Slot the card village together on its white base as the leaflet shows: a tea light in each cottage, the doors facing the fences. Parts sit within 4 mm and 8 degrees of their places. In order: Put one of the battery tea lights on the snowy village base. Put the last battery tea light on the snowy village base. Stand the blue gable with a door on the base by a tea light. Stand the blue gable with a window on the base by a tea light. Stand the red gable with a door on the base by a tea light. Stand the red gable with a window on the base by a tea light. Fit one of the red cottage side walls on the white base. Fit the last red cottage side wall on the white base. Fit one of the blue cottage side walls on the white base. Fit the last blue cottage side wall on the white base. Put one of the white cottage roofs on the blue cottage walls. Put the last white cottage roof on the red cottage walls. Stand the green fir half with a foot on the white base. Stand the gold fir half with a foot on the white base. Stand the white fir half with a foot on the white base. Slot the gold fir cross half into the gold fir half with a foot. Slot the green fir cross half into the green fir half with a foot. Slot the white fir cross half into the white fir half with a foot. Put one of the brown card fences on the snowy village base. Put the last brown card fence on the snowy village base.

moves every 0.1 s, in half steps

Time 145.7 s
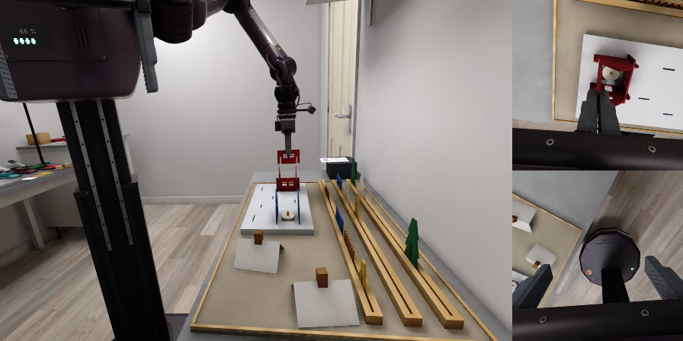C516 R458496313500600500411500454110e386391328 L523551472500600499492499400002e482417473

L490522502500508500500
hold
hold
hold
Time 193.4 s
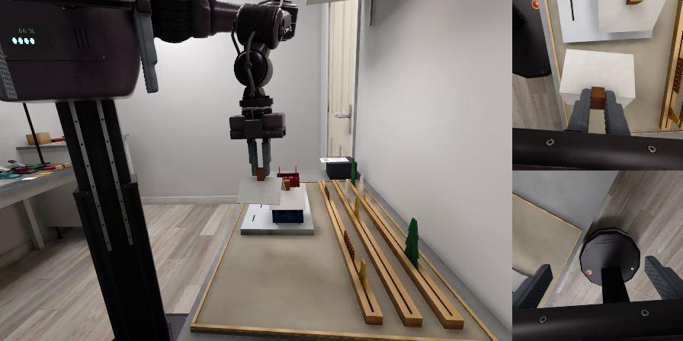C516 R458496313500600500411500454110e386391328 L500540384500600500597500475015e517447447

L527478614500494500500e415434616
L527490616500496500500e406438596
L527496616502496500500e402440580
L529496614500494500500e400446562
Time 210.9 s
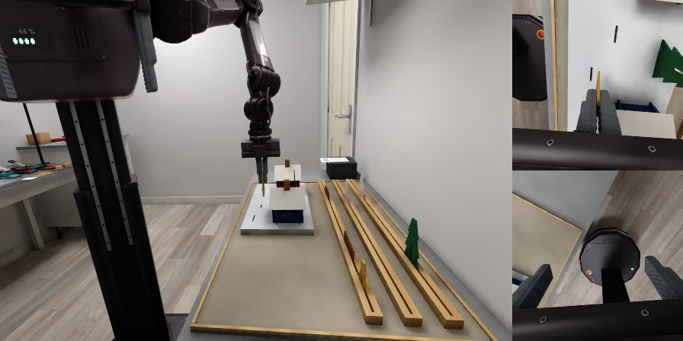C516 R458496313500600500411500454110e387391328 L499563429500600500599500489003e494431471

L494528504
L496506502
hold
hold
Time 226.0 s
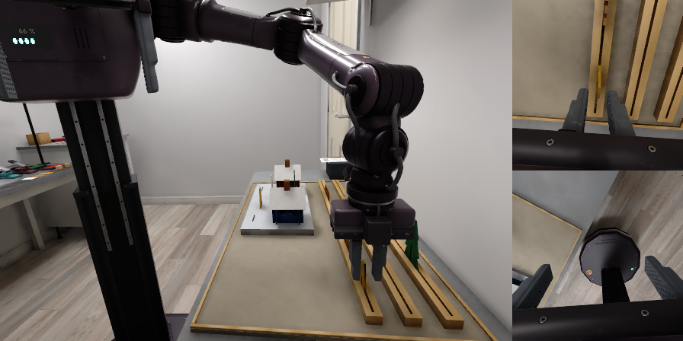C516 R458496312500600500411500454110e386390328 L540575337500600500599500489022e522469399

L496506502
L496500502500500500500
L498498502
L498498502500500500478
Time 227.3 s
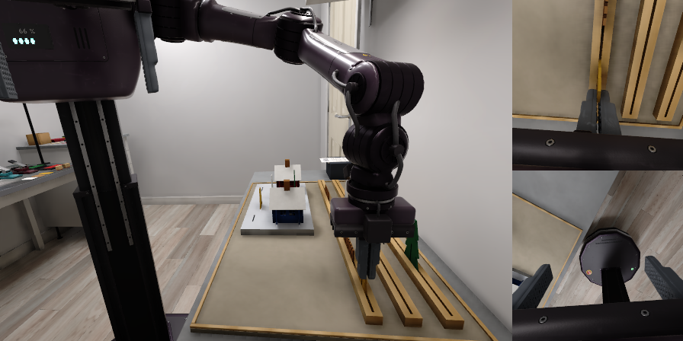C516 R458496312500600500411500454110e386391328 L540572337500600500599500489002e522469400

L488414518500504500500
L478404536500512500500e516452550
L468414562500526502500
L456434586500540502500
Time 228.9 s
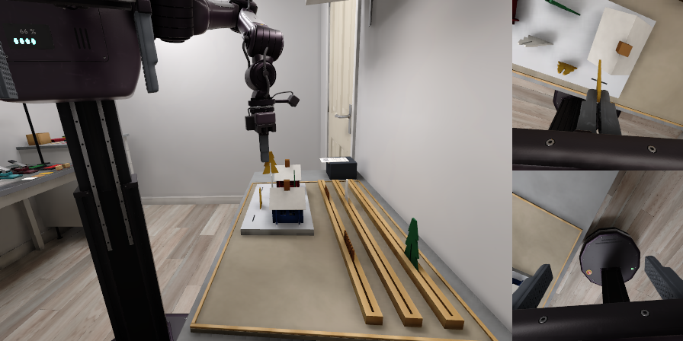C516 R458496313500600500411500454110e386391328 L500541416500600500511500401002e489433475

L452530590500544500500e420458530
L462552576500536500500e454478514
L478558548500520500500e492504504
L490550520500506500500
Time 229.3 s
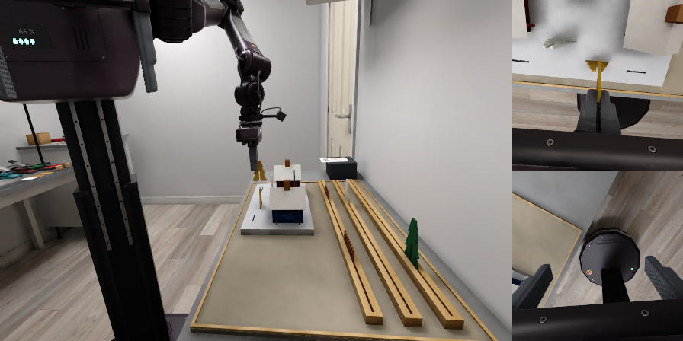C516 R458496313500600500411500454110e387391328 L493552430500600500489500401002e477427479

L496528506
L496506502
hold
hold
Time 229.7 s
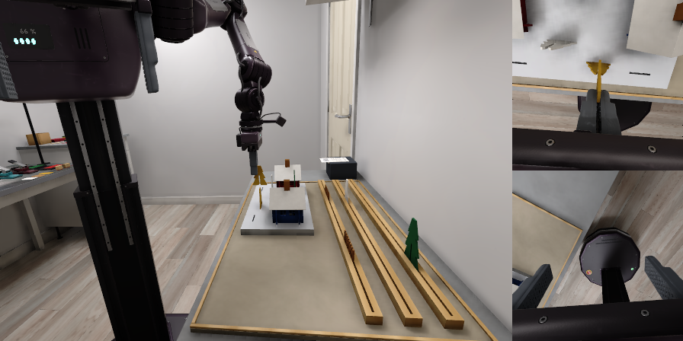C516 R458496312500600500411500454110e386391328 L493554430500600500489500401002e479429479

hold
hold
L498504500500502500500
L498508500
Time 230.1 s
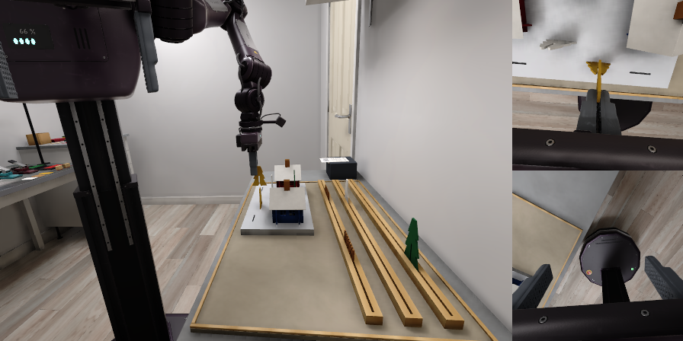C516 R458496313500600500411500454110e387391328 L493555430499600500488500401002e480429479

L498508500
L498508500
L496514500
L496518502
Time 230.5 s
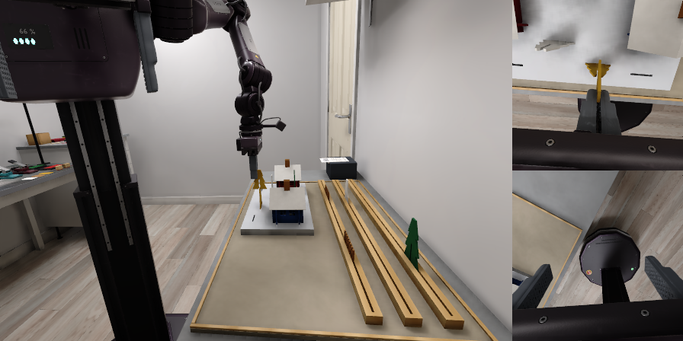C516 R458496313500600500411500454110e387391328 L493558430500600500488500401002e482431478

L498518502
L498518502
L498518500e512518498
L498520500500500498500
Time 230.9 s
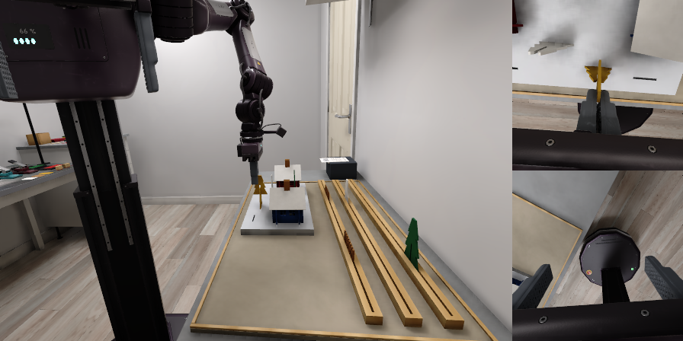C516 R458496313500600500411500454110e387391328 L493563430500600500489500401002e485434478

L498520502
L498518502
L498518500
L496518500e528506484
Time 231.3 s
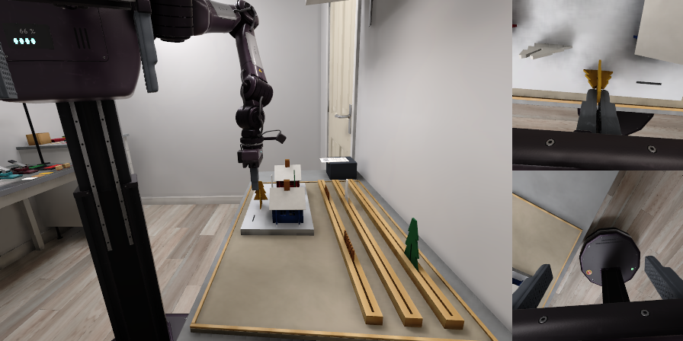C516 R458496313500600500411500454110e387391328 L493567430500600500488500401002e488437476

L498518502e532504480
L498518502e530506480
L498514500e526504482
L496510502e522506482
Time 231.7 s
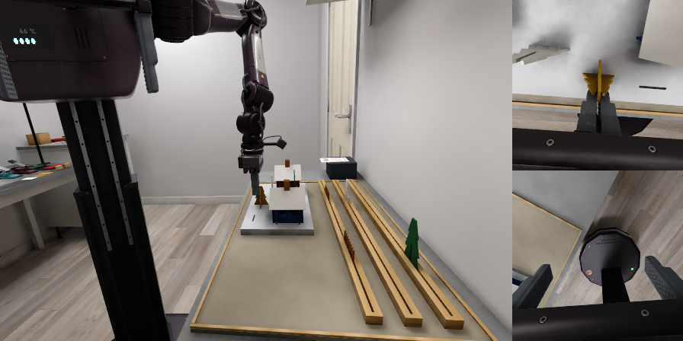C516 R458496313500600500411500454110e387391328 L493571430500600500488500401002e495437472

L496508502e520502484
L498506500e518500486
hold
L498500500
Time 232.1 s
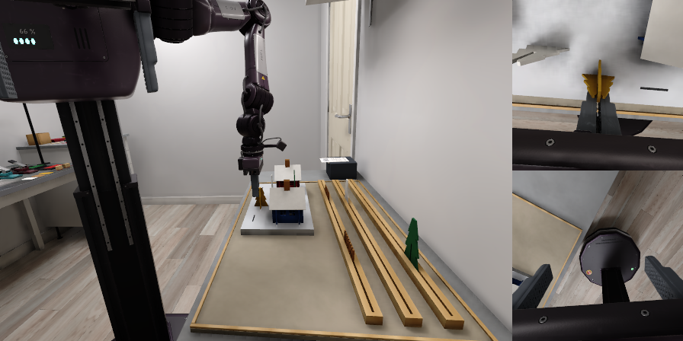C516 R458496313500600500411500454110e386391328 L493572430500600500489500401002e498437469

hold
hold
L498500500500500500510
L498500500500500500507
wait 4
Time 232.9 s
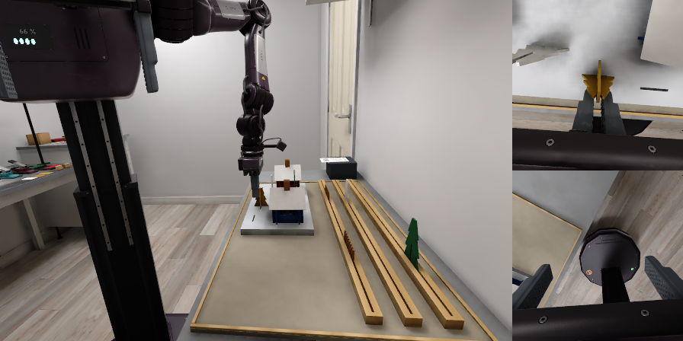C516 R458496313500600500411500454110e386391328 L493573430500600500489500401008e498438469

hold
hold
L496472502500500500514e492474502
L498442500e472452512
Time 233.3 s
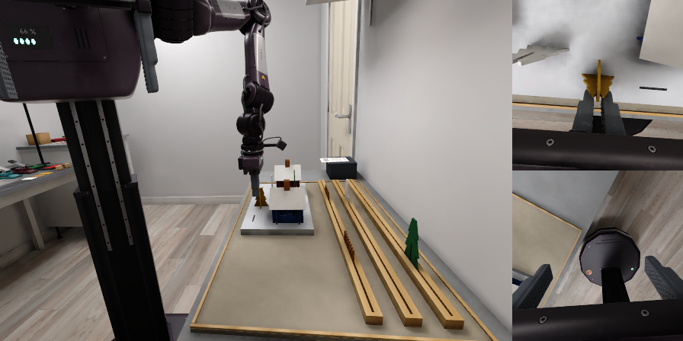C516 R458496313500600500411500454110e386391328 L493570430500600500488500401008e497435470

L506420490500498500500e452446522
L518408478500494500500e448454522
L540422460500478500500e476482510
L560446440500462500500e518518492
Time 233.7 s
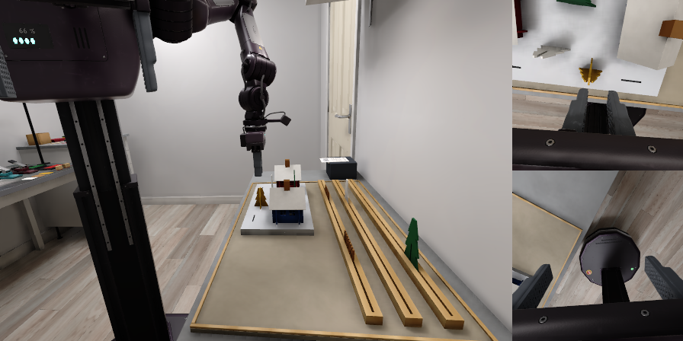C516 R458496313500600500411500454110e387391328 L498552425500600500496500400022e488426474

L574472424500454500500e552544478
L580490418500452500500e572556460
L580502418500452500500e576558448
L576506420500450500500
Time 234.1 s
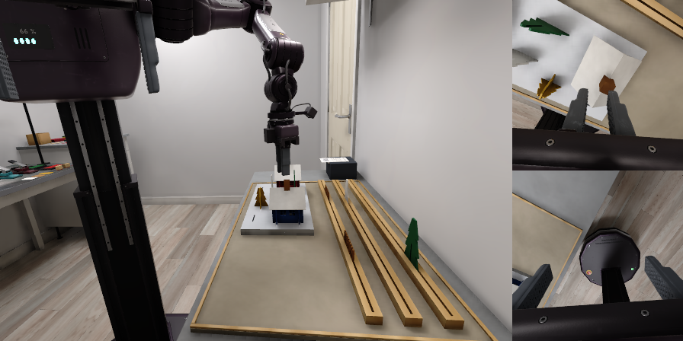C516 R459497312500600500411500454110e387391328 L516550407500600500532500405022e502437466

L576506420500450500500
L574506420500452498500
L576506420500452498500
L578508420500450500500
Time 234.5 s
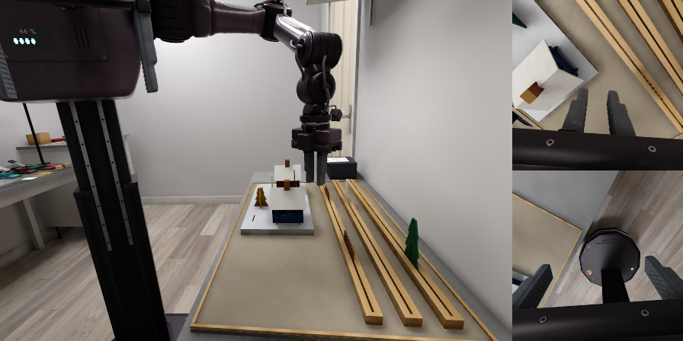C516 R458496313500600500411500454110e386391328 L534551389500600500565500424022e515446451

L578508420500450500500
L576508420500452498500
L574508420500452498500
L576508422500452498500e526528394
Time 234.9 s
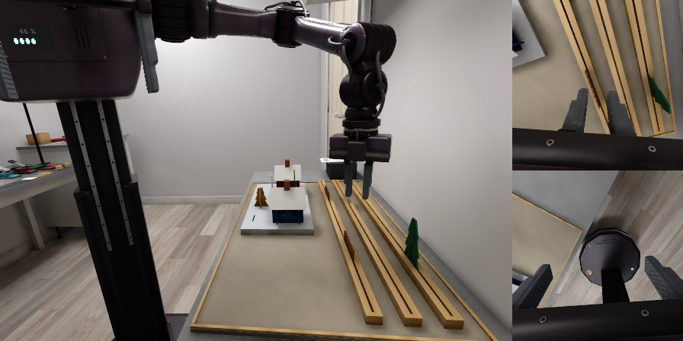C516 R458496313500600500411500454110e386391328 L552554371499600500589501454022e523455432

L576506422500452498500
L574504426500456498500
L554506444500468498500
L536502462500482498500
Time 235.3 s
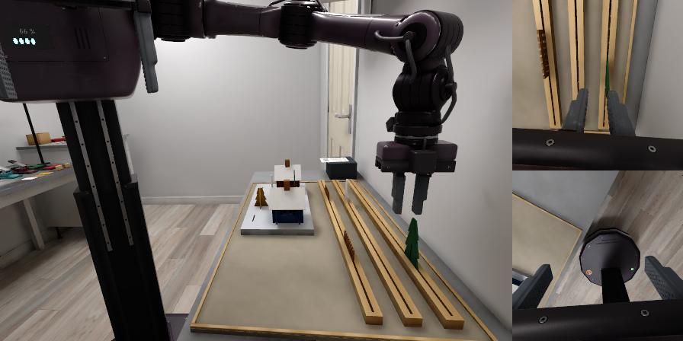C516 R458497312500600500411500454110e386391328 L567556355499600500599501485022e525460410

L518498484500492498500
hold
L498498504
hold
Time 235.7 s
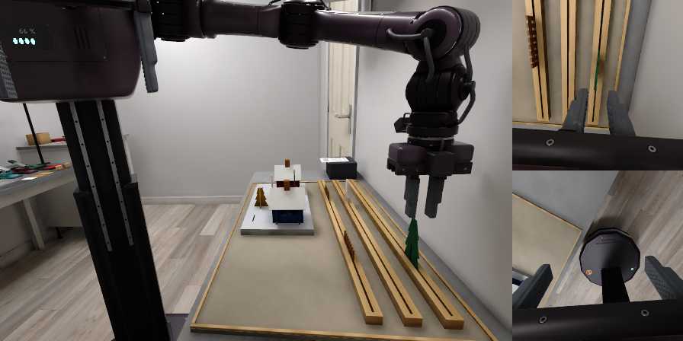C516 R458496313500600500411500454110e386390328 L570556353500600500599500489022e524460405

hold
L494514498
L494528494
L494532494
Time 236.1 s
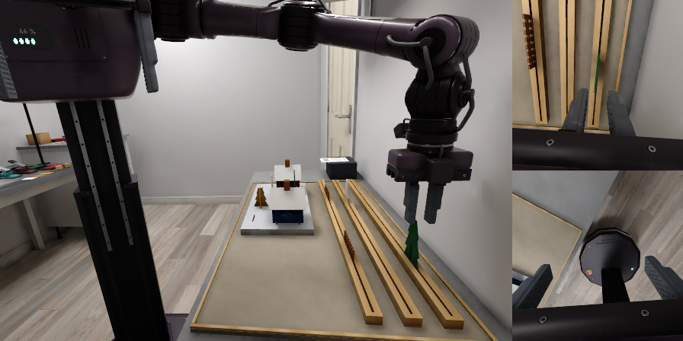C516 R458496313500600500411500454110e386391328 L570559352500600500599500488022e524462403

L494528498
L496522500500500498500
L496514502
L496506502
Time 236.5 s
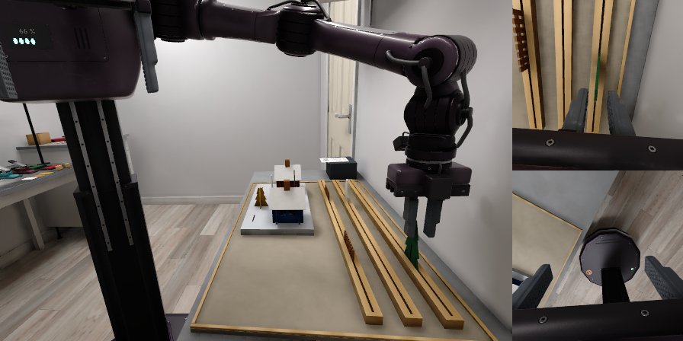C516 R458496313500600500411500454110e386390328 L569565351500600500599500488022e523465401

hold
hold
L496496502500500500478
hold
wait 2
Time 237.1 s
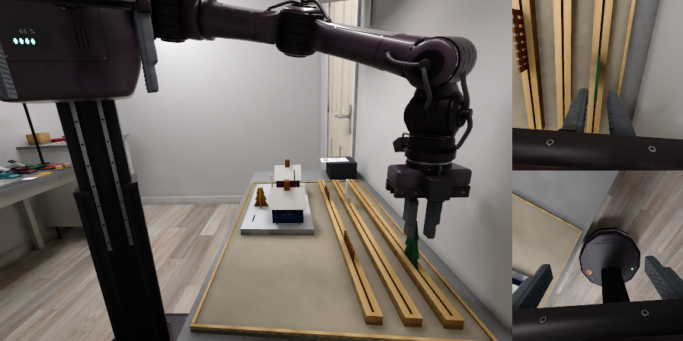C516 R458496313500600500411500454110e386391328 L570565351500600500599500488017e523465401

hold
hold
hold
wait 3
L494496502
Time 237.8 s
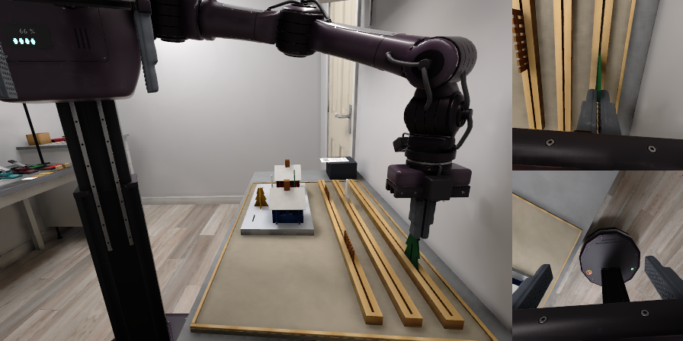C516 R458496313500600500411500454110e386391328 L570565351500600500599500488002e523465401

hold
hold
hold
L494472504
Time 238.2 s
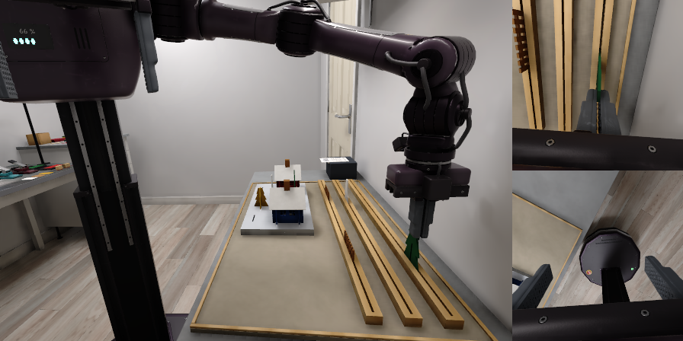C516 R458496313500600500411500454110e386391328 L569565351500600501599500488002e523465401

L492444510500502500500
L478432532500512500500
L462434560500526500500
L452448582500540500500
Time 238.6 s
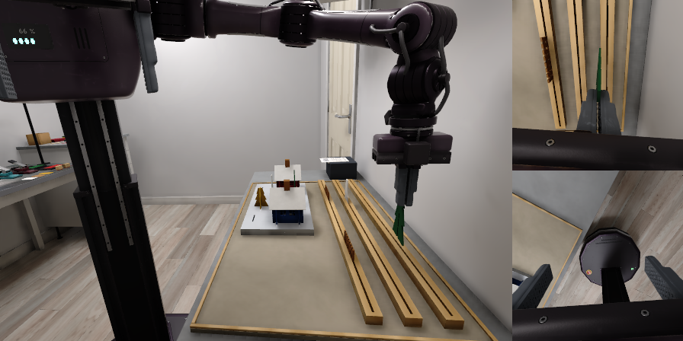C516 R458496312500600500411500454110e386390328 L564551360501600500597499474002e525458416

L446462592500550502500
L442472596500552502500
L442474596500552502500
L442472596500554500500
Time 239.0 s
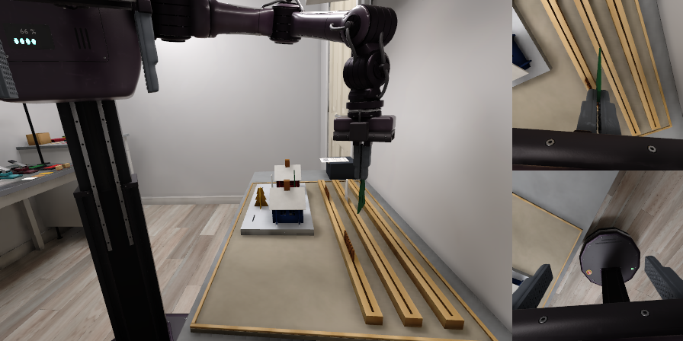C516 R458496313500600500411500454110e386391328 L552544382501600500579499439002e520451440

L442472596500554500500
L442472598500554502500e448474586
L442472598500552502500e438476584
L442474596500552500500e430474578
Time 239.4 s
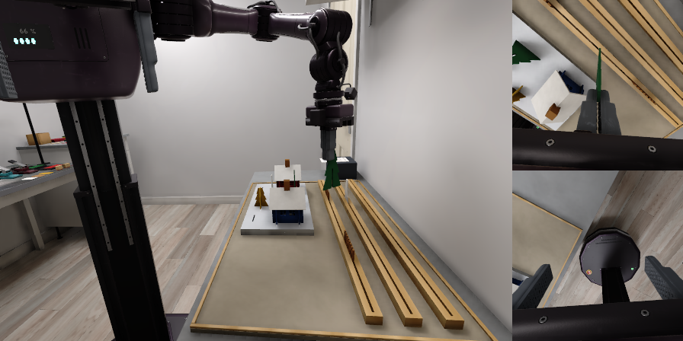C516 R458496313500600500411500454110e386391328 L539538403501600499547499412002e507444461

L442474596502554500500e426468568
L442472594500552502500e418458562
L444472594500552502500e412442552
L446474592500552500500
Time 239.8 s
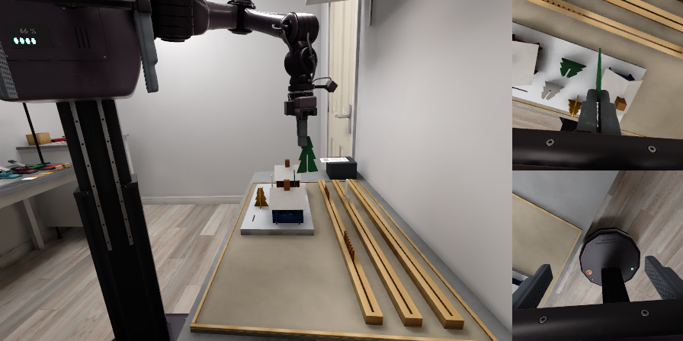C516 R458496313500600500411500454110e386391328 L527533424500600500508500400002e488434476

L450478584500546500500
L462494562500530500500
L478512538500514500500
L490512518
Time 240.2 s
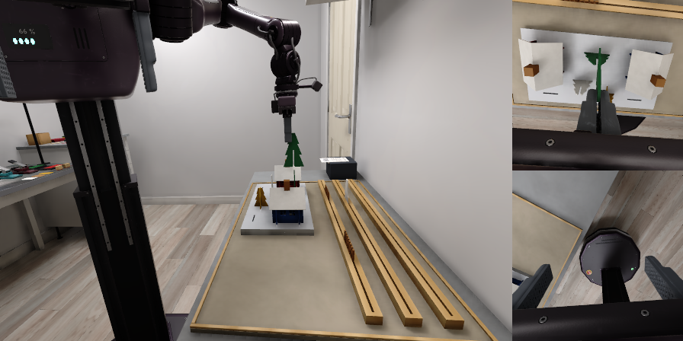C516 R458496313500600500411500454110e387391328 L520533436500600499489499401002e473426481

hold
hold
L496498500
hold
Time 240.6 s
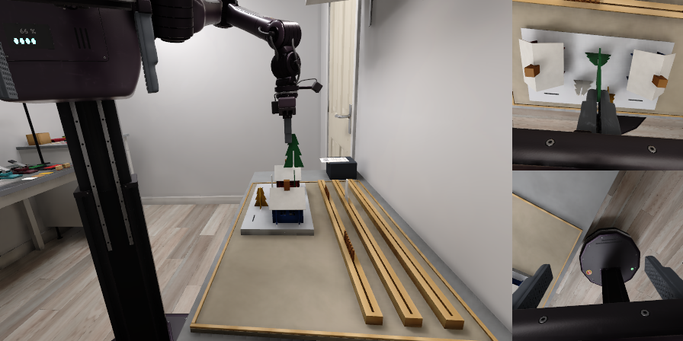C516 R458496313500600500411500454110e386391328 L520533436500600499489499401002e473426481

hold
L498502500500502500500
L500506500
L500508500
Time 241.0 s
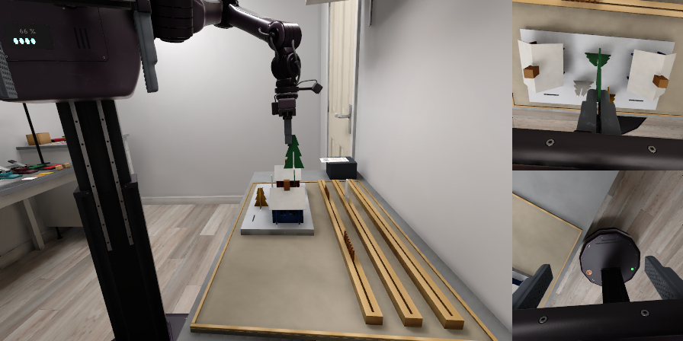C516 R458496313500600500411500454110e387391328 L521534436500600499488499401002e474427480

L498510500
L496516500502500498500
L496520500
L496522502e512514500
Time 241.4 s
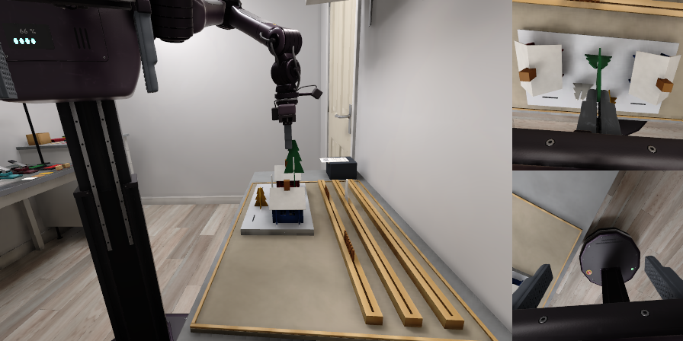C516 R458496313500600500411500454110e386391328 L520538436500600500488500401002e476428480

L498522502
L498522502
L496522500
L498522500
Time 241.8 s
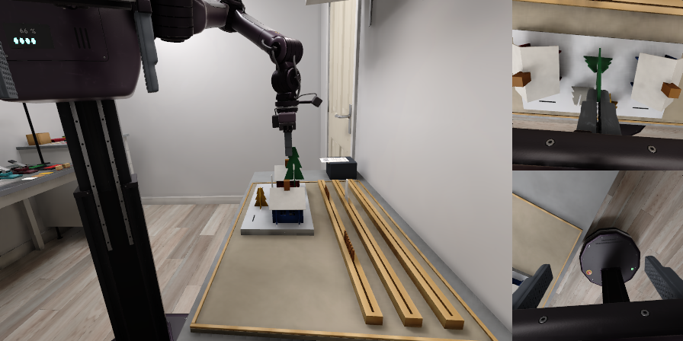C516 R458496313500600500411500454110e386391328 L520544436500600500488500401002e478430480

L498522502
L496522500
L496522500
L498522502
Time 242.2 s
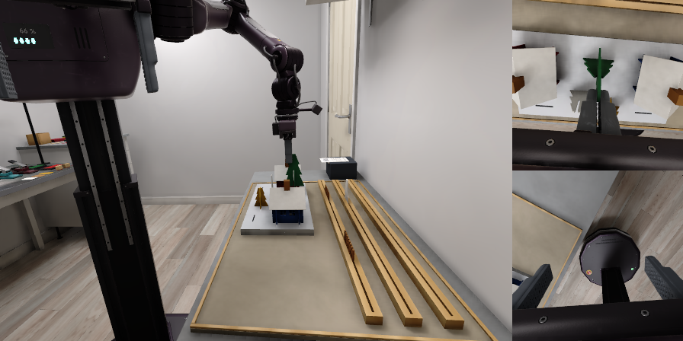C516 R458496313500600500411500454110e386391328 L520549436501600500488500401002e481431479

L498522502e512516498
L496522502
L498522500
L498522500
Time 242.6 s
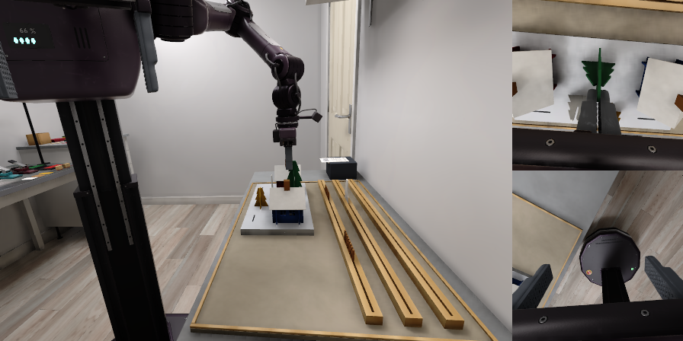C516 R458496313500600500411500454110e386391328 L520555436500600500488500401002e484434478

L498522500
L498522502
L498520502
L496516500
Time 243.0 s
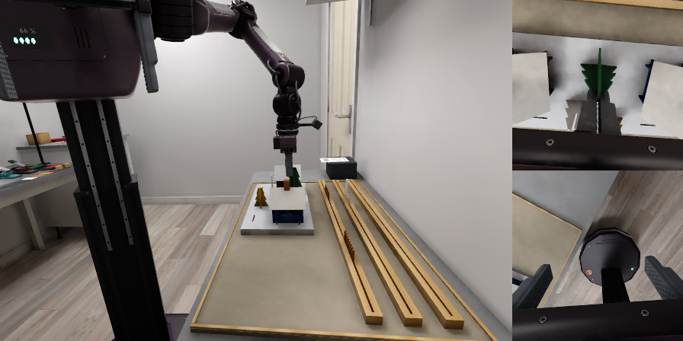C516 R458496313500600500411500454110e386391328 L521560436500600500488500401002e487436477

L498510500
L496506502
L496504500
L498502500
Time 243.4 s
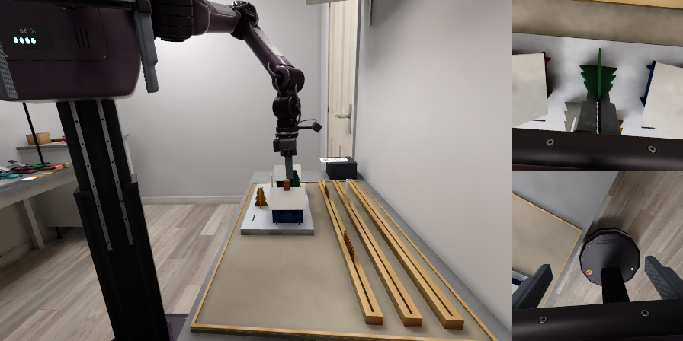C516 R458496313500600500411500454110e386391328 L520561436501600500488501401002e488437476

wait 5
L498500500
hold
hold
L498500500498500500510
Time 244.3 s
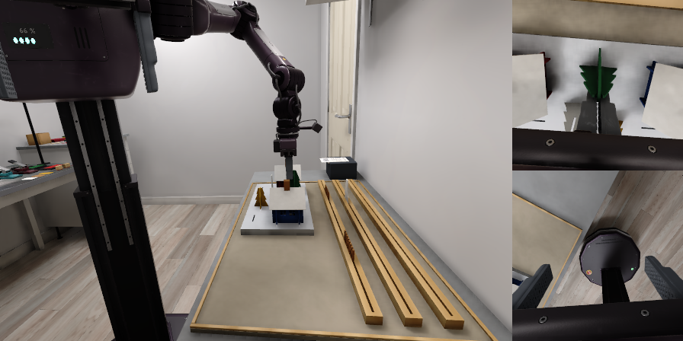C516 R458496313500600500411500454110e387391328 L521562436501600500488501401002e489437476

L498500500498500500507
hold
L498500500500500500500
hold
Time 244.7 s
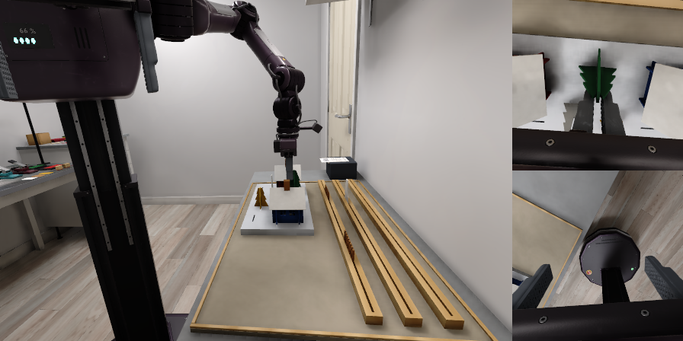C516 R458496313500600500411500454110e387391328 L521562436500600500488500401008e489437476

hold
hold
hold
hold
L498470502500500500514e484494508
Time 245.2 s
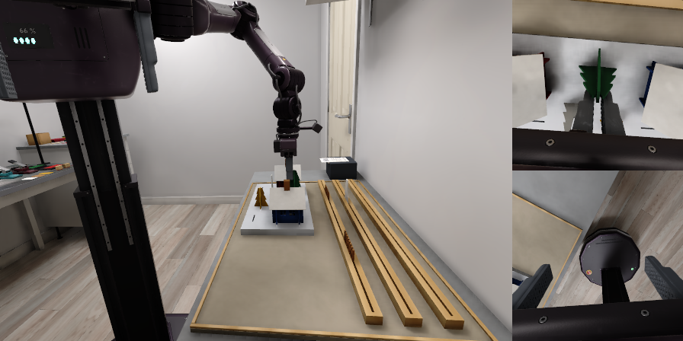C516 R458496313500600500411500454110e386391328 L521561436500600500488500401008e489437476

L500446502500498500500e470486514
L510446500500488500500e480488508
L524460496500476500500e500500500
L538484496500462500500e516516494
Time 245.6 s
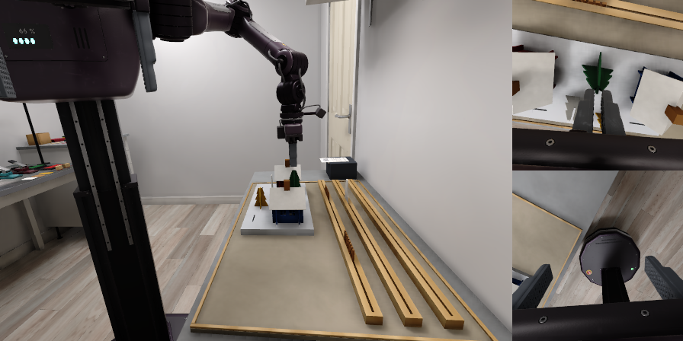C516 R458496313500600500411500454110e386391328 L525551435501600500502500400008e484435478

L548506496500450500500e530526488
L554514494500444500500e534530486
L552512494500442500500
L548512496500444500500
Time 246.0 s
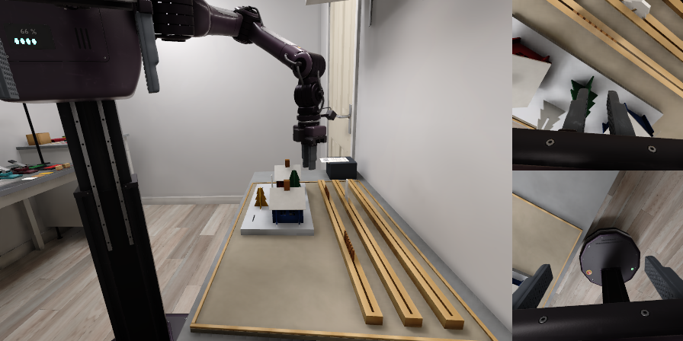C516 R459496313500600500411500454110e386391328 L537554434500600500544500410022e491440475

L548512496500444500500
L548512496500444500500
L550512494500444498500e536526472
L550512494502444498500e534526474
